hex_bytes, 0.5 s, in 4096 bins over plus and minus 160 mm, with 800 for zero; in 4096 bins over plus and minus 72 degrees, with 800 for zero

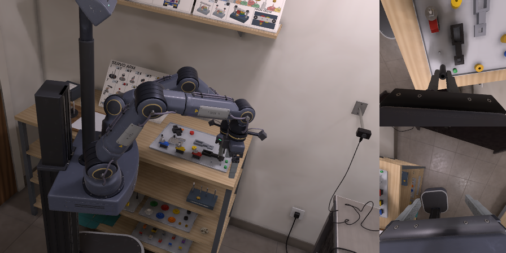R 248 777 1030, 0 100 0, 1 0 -100, 110. L 301 1049 1489, 0 100 0, 56 0 83, 16. Base. Camera 1136, 7 52 85, 99 -13 0

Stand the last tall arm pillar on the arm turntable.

800800800800800800000CEA94B7328018017F1EEA800800800
